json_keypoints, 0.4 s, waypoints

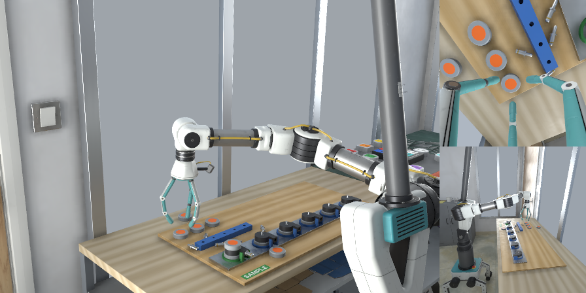R 690 170 71, 2 4 -100, -58 81 2, 61, tips 0 -37 199, 32 19 199, -32 18 199. Base. Camera -555 967 742, 77 -58 -28, -60 -80 1
{"arm": {"points": [688.4, 165.9, 191.3, 714.1, 137.0, 70.6, 666.8, 203.3, 72.1], "thumb": [0.0, -37.2, 199.1], "index": [32.3, 18.5, 199.0], "middle": [-32.0, 18.4, 199.4]}, "base": [0.0, 0.0, 0.000]}

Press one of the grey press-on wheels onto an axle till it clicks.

{"arm": {"points": [694.7, 169.3, 185.2, 722.2, 140.8, 64.8, 674.7, 207.5, 66.0], "thumb": [0.0, -36.8, 199.1], "index": [32.2, 18.4, 199.1], "middle": [-32.0, 18.2, 199.5]}, "base": [0.0, -0.1, 0.000]}
